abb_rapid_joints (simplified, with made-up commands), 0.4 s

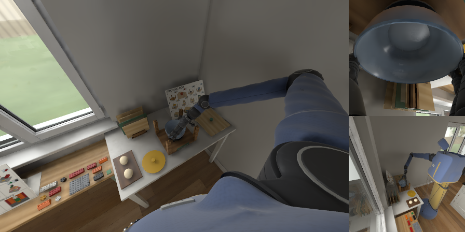R joints 76 65 -108 117 -33 -18 -9, 668 -282 132, 34 37 -87, -73 68 0, 152, tips 0 -93 176, 15 94 176, -15 93 176. Torso joints 920. Base. Head -23 47. Camera 129 -41 914, 62 -26 -74, -40 -92 0
MoveAbsJ [75.7,65.4,-108.2,117.2,-32.5,-17.5,-9.1], v10, fine, tool0;
g_MoveTo 152.3;
Set_thumb [0.0,-93.0,175.6];
Set_index [15.2,93.8,175.8];
Set_middle [-15.2,93.1,176.1];
Set_torso [919.6];
Set_base [0.0,0.0,0.0];
Set_head [-23.3,47.1];

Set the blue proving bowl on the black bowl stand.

MoveAbsJ [76.5,65.8,-107.7,118.0,-33.8,-17.2,-8.3], v20, fine, tool0;
Set_thumb [0.0,-97.8,173.5];
Set_index [15.2,98.4,173.0];
Set_middle [-15.2,98.3,172.7];
Set_head [-23.1,47.0];
